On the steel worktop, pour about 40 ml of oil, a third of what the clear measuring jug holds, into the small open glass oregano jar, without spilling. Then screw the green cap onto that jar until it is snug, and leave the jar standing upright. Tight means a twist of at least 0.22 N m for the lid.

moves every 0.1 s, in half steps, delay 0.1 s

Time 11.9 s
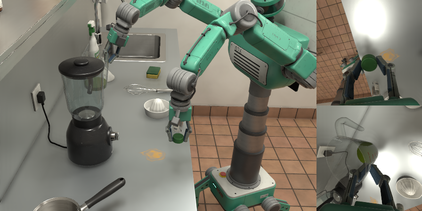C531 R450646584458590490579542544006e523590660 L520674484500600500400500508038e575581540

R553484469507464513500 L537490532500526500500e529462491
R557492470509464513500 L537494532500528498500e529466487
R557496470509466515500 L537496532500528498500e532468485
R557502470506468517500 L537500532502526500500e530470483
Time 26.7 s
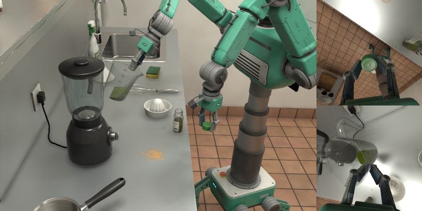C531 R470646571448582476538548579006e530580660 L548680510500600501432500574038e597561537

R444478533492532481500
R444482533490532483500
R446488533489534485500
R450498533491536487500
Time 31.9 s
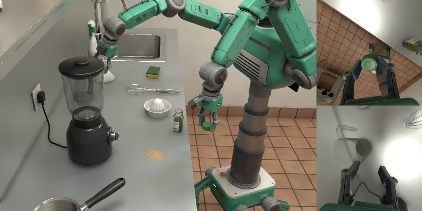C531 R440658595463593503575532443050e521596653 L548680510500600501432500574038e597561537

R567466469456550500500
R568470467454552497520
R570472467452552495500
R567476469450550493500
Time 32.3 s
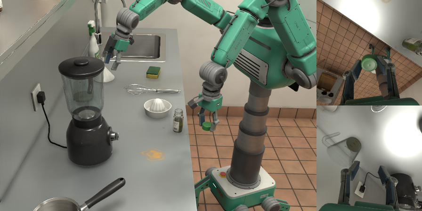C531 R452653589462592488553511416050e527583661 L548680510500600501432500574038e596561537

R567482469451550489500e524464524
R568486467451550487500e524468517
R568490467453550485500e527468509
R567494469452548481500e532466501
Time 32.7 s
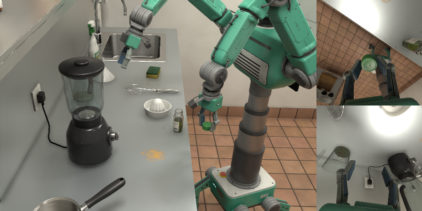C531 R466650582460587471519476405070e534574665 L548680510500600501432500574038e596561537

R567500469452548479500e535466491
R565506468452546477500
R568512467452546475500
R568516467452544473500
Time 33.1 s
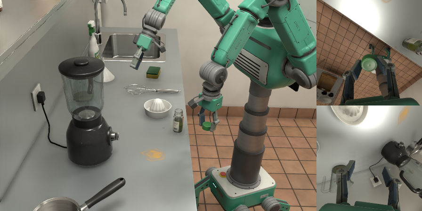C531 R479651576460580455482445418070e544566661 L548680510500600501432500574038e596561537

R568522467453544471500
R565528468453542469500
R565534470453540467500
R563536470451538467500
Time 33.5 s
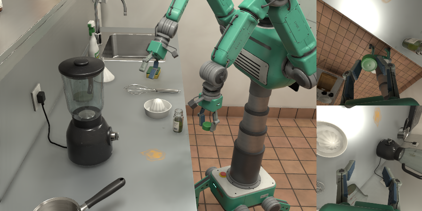C531 R493657569460571442447430452070e555561649 L548680510500600501432500574038e596561537

R563540470451536465500
R563546470451536463500e488526457
R563550470454534461500e472536461
R565552470454530461500e455546469
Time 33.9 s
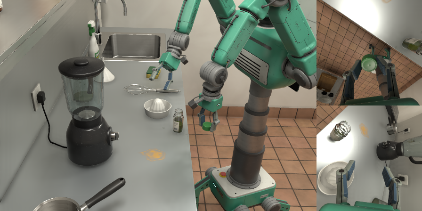C531 R506666562459559430422438493070e554565640 L548680510500600501432500574038e596561537

R565556470452530459500e434562477
R563558472452528457500e424576480
R557554476456524459500e423584482
R553550477459522464500e425592486
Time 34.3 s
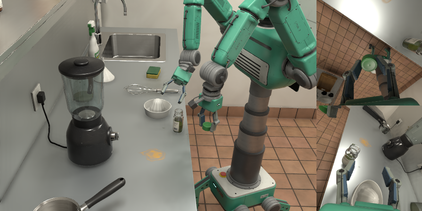C531 R519679556459546421409468528070e541579635 L548680510500600501432500574038e596561537

R546542481465518470500e426594497
R536532485472512475500e431590511
R525520492481508484500e451568511
R517512496487506489500e474544503
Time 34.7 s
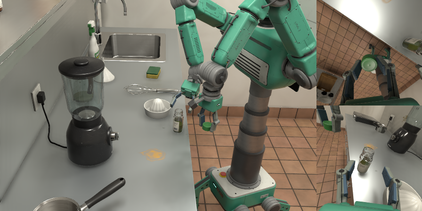C531 R527687552458536417410496543070e528596635 L548680510500600501432500574038e596561537

Re490522499
hold
hold
R502498502
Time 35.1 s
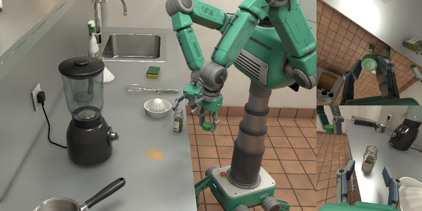C531 R529689551458534416411500545070e527599635 L548680510500600501432500574038e596561537

hold
hold
R500498502
R498498500
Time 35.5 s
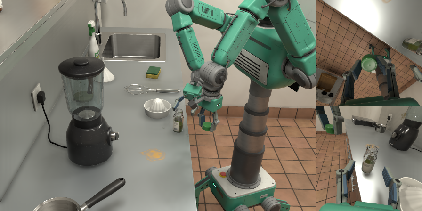C531 R529689551458534416411500545070e527599635 L548680510500600501432500574038e596561537

hold
R500496502
hold
hold
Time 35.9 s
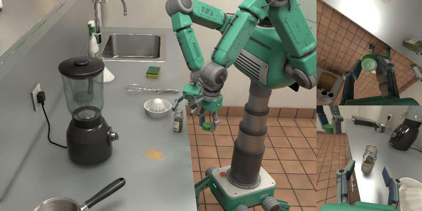C531 R528689551458534416411500545070e527599635 L548680510500600501432500574038e596561537

R498500496 L497492510498502500500
R495506489 L490486517498506500500
R492512483 L479476528500510500500
R490516477 L470468539500512500500
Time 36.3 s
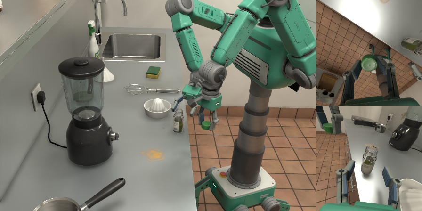C531 R527690549458534416411500545070e527601634 L546679512500600500434500575038e597561539

R489518473 L459464552500514500500e501500512
R487516473 L454464562500518500500e500502504
R488512475e490530495 L449470563502520500500e492504495
R490510477e483536506 L447478565502522502500e483510488
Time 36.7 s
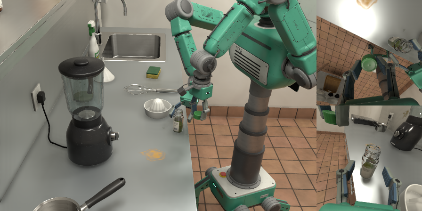C531 R524694542458534416411500545070e526606631 L536672524501600500445500584038e597561542

R491506485e485528507 L447488565500520502500e475516485
R495504491500500500460 L449496563500518500500e470522497
R498498496500500500460 L460506554500516500500e466524497
R502498500500500500460 L472514541502512500500e469524489
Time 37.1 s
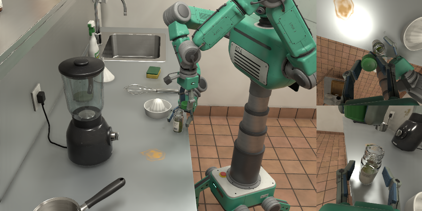C531 R523696540458535416411500545069e524609631 L525671537501600500457501590038e592564541

R502496502 L484518522502508502500e475520487
R502496502500500500460 L493520511e481518492
R502496502500500500490 L500516504
R502496502500500500490 L502512502
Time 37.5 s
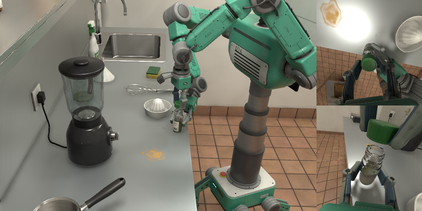C531 R523696540458535416411500545041e524609631 L523675540500600501460500592038e589567540

R502496502500500502490 L502506500
L504504500
R502498500
hold
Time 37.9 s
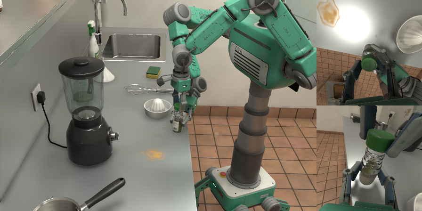C531 R523696540457534416411499545041e524609631 L523677540500600501460500592038e588567540

L502498502
hold
hold
hold
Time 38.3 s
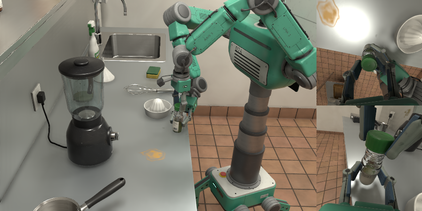C531 R523696540457534416411500545041e524609631 L523677540500600500460500592038e588568540

hold
hold
L502500500500470500500e492506503
L502504500500442500500e489508507
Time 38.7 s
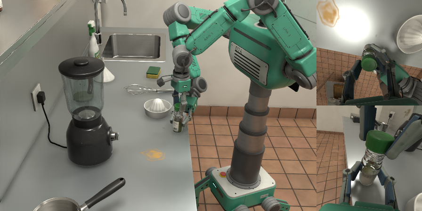C531 R523696540457534416411500545041e524609631 L523677540500600500459500591038e588568540

L502508502500440500500e490510503
L502506502498456500500e490510497
L502502502500466500500
L502500500500466500500e494504499
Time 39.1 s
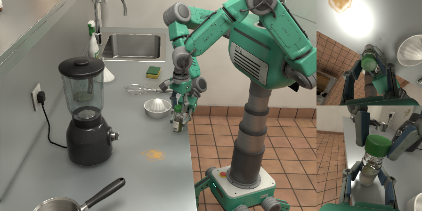C531 R523696540458534416411500545041e524609631 L523679540500600500425500567038e587568541

L502500502500466500500e492506497
L502500502500468500500
L500500502500468500500e492506497
L500500500500466500500e493506493
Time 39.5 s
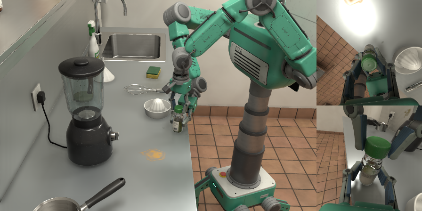C531 R523696540458534416411500545041e524609631 L523680540500600500413500549038e587569541

L502500500500466500500
L504500498500466500500e494506497
L504500500500466500500e495506493
L502500502500470500500
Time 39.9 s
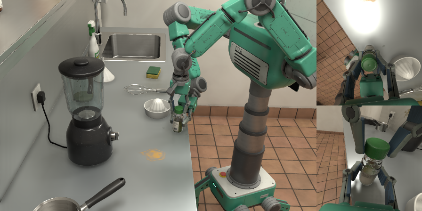C531 R523696540458534416411500545041e524609631 L523680540500600501403500523038e586569541

L502500502498482500500
hold
L502498502500498500500
hold
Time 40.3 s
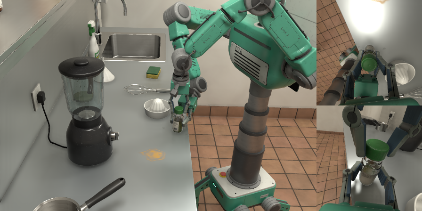C531 R523696540458534416411500545041e524610631 L523681540500600500401500515038e586569543

R502498502500500500500
L502500500
L502502500
L502504500
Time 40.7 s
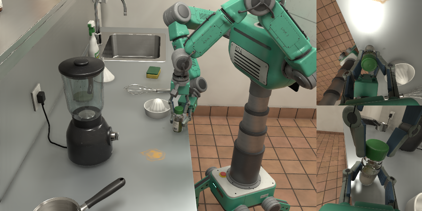C531 R523696540458534416411500545041e524610631 L523681540500600500401500515038e586570542

L502504502500502500500
L502502502500516502500
L502502502500532500500
L502502500500552500500e492506463
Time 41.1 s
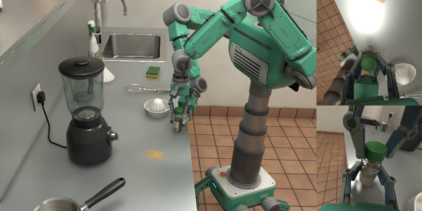C531 R523696540458534416411500545041e524610631 L523682540500600500402500522038e586570541

L502502500500568500500
L502502500500582500500
L502502500500592500500
L502502500500598498500
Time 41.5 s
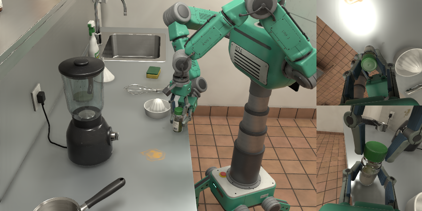C531 R523696540458534416411500545041e524610632 L523682540499600500425500566038e586570532

L502502500500598498500
L502502500500598500500e492522439
R502498500 L502502500500598500500
L502502500500598500500
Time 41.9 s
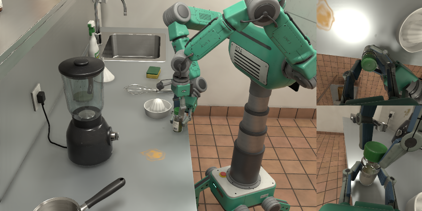C531 R523696540458534416411500545041e524610632 L523682540499600500494500600038e585573520

L502502500500598498500
L502502502500598500500
L502502502500598500500
L502502502500598500500
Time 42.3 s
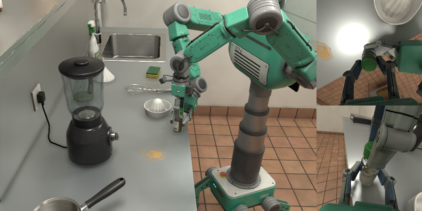C531 R523696540458534416411500545041e524610632 L523682540500600500559500581038e585577511

L502502502500598500500e489538449
L502502502500600498500
L502502500500600498500
L502502502500598498500
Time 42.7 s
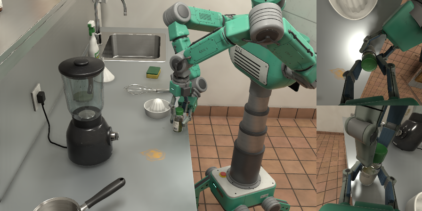C531 R523696540458534416411501545041e524610632 L523682539499600500597501524038e584582502

L502502502500598498500
L502502502500598498500
L502502502500598498500e491542465
L502502502500600498500
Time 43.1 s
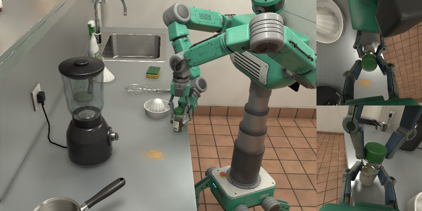C531 R523696540458534416411501545041e524610632 L523682540499600500590501456038e584588495

L502502502500600498500
L502502502500598498500
L502502502500598498500
L502502502498594498500e492536479
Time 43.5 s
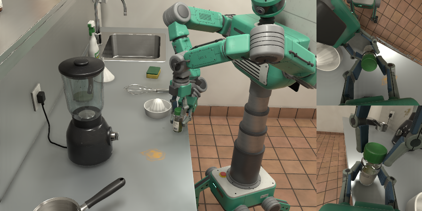C531 R523696540458534416411501545041e524610632 L523683540499600501548501412038e583594490

L502502500498590500500
L502500500500582500500
L502500500500572500500
L502500502498560500500
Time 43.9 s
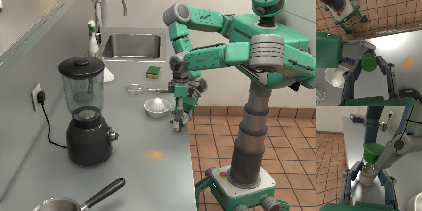C531 R523696540457534417411500546041e525610631 L523683539500600501490501400038e583598487

L502500502498548500500
R502498502500496500500 L502500502498530500500
L500500500
hold
